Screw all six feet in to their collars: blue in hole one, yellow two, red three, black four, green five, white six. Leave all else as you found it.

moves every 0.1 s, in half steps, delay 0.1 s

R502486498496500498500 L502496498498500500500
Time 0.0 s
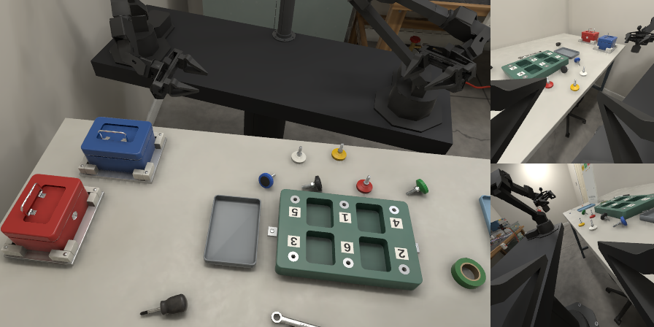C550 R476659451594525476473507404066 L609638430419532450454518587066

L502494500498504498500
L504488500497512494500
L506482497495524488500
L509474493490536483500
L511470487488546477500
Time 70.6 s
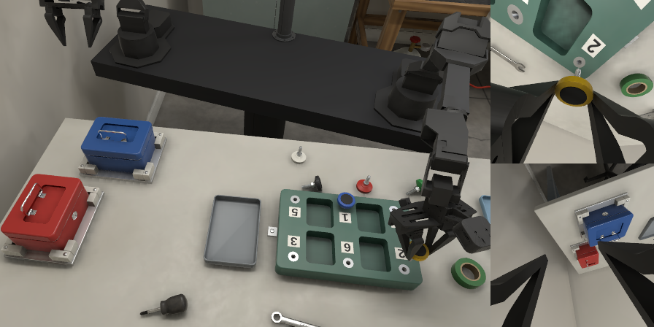C550 R397627449493581441599500487066 L587660324503593463595509530037

L498518496
hold
hold
hold
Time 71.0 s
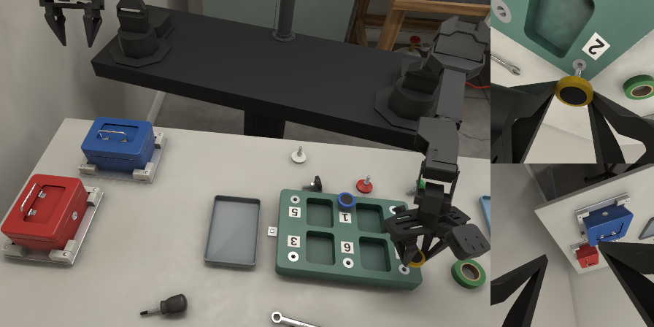C550 R397627449493581441599500487066 L587663323505592462595507530037

hold
L500462498493502507500
L504440496487502515500
L506454495491500515500
L509472493495500510500
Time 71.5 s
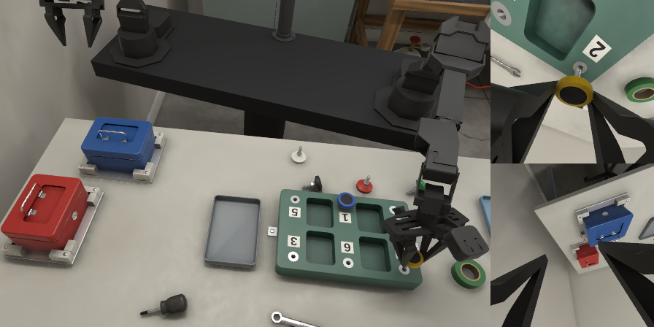C550 R397627449493581441599500487066 L587664323503593463595508529037

L505480493496500504500
L502486496496500502500
L500486496
hold
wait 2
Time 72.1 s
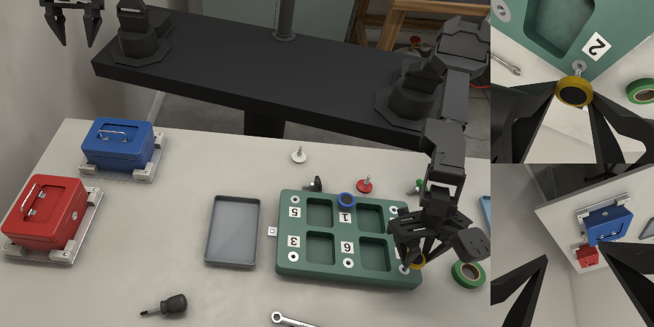C550 R397627449493581441599500487066 L588665323500593463595512529037

L498494498498500500500
L494502499500500500500
L494510501
L494512501502500500500
L494506499
hold
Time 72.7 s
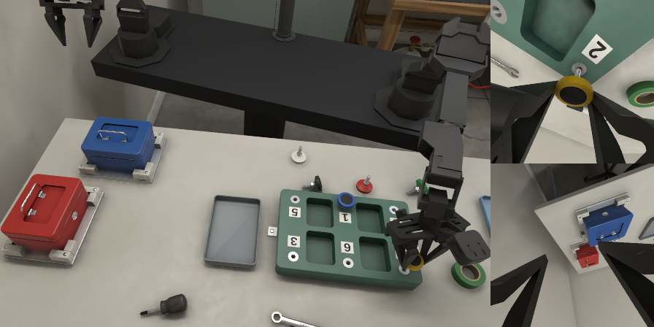C550 R397627449493581441599500487066 L587667323500593464595511530037

hold
L496476498494516501500
L496462498490532503500
L496458498490546503500
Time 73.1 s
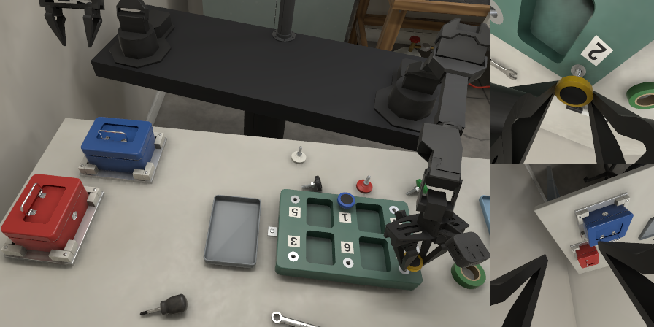C550 R397627449493581441599500487066 L588668323501593464595511529037

L496456498490550503500
L496456498490550503500
L496458496490550503500
L496470496494550503500
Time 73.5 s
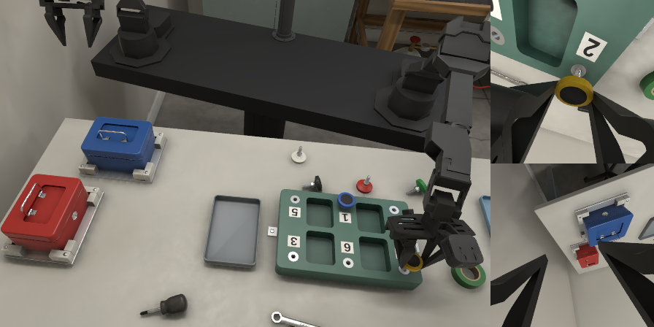C550 R397627449493581441599500487066 L587667323491593464599511504037

L496476496496550500500
L496454496494540501500
L498432496490528503500
L498426496
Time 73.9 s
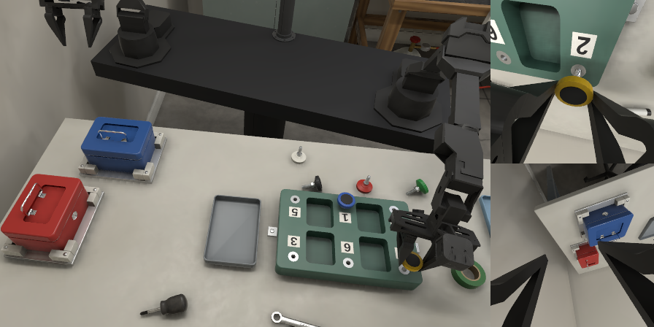C550 R397627449493581441599500487066 L586667323483593467597511480037

L499426494488508503500
L499426494
hold
L499426494488502503515
L499430494
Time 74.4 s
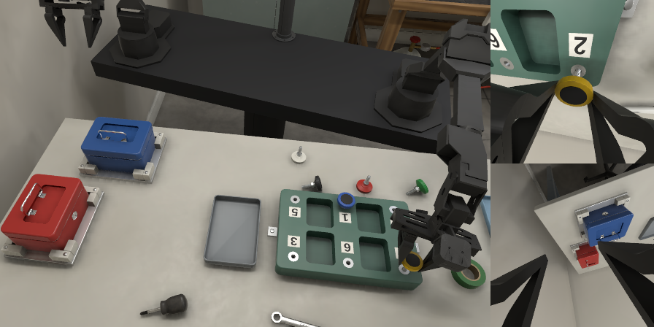C550 R397627449493581441599500487066 L586667323481593470595511472037

L497436494486500503500
L497450492480498504500
L495458490472496504500
L495460490464496505500
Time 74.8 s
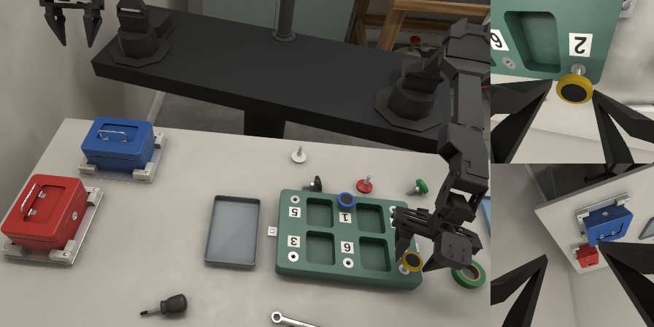C550 R397627449493581441599500487066 L586666323481593469595511472052

L495456488457496508500
L495448486449496509500
L495446484445494509500
L495444486445494509500
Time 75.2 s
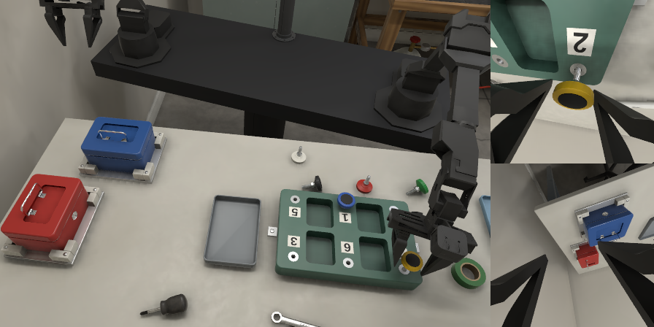C550 R397627449493581441599500487066 L586669322480588457596508473052

L488448483449496509489
L467458467
L451466448478500504500
L481458441486500503500
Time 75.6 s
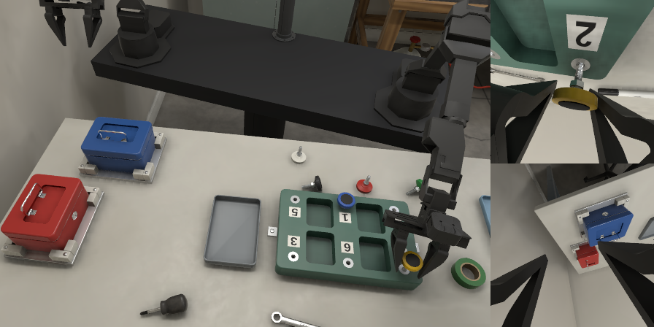C550 R397627449493581441599500487066 L585668319479574436597505474041

L520452448488502503500
L547452490
L565460530
L554464568
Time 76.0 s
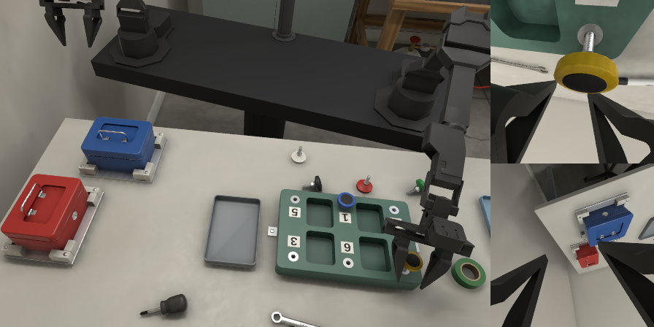C550 R397627449493581441599500487066 L585666313478571433596504473041

L544460587
L516466573
L482472548492498499500
L458478500494498499500
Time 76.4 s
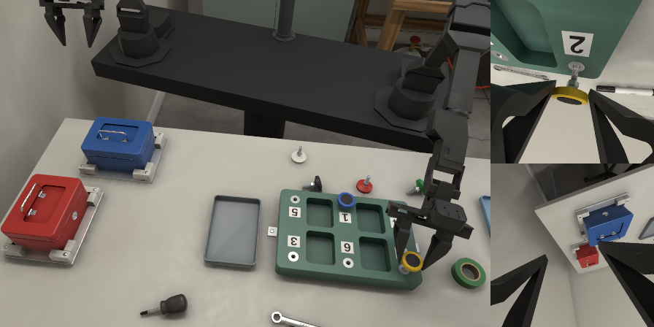C550 R397627449493581441599500487066 L588667325477571434596506473043

L440476457496502498500
L445476421
L448472406494506501500
L481458417490506503500
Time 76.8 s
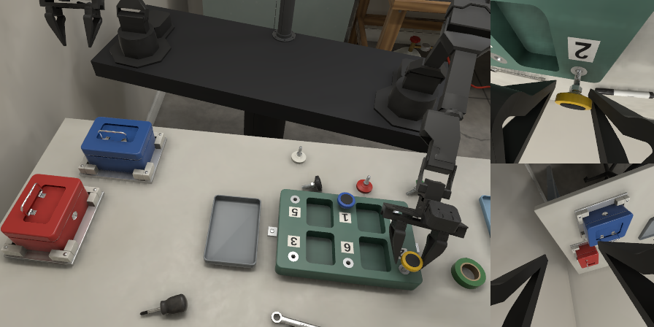C550 R397627449493581441599500487066 L586669322481573434597505477043

L521444440488504505500
L547444486
L563458529
L550464568
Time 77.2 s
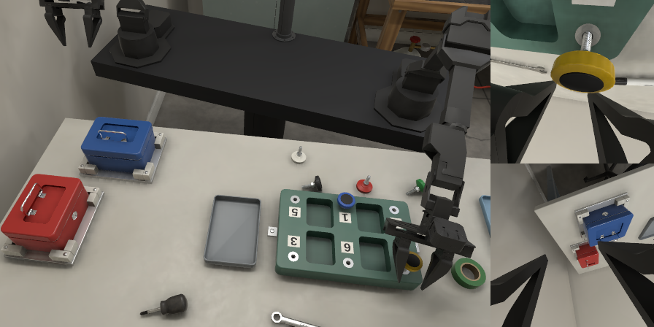C550 R397627449493581441599500487066 L585666313478571434596504473041

L544468587
L518474573
L484480548
L460486500496498498500
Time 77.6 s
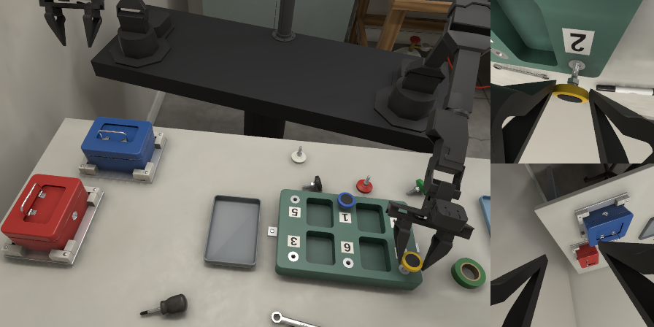C550 R397627449493581441599500487066 L588667324477571434596506473043

L444484457496502498500
L445482421496504498500
L446478406
L481464419494506503500
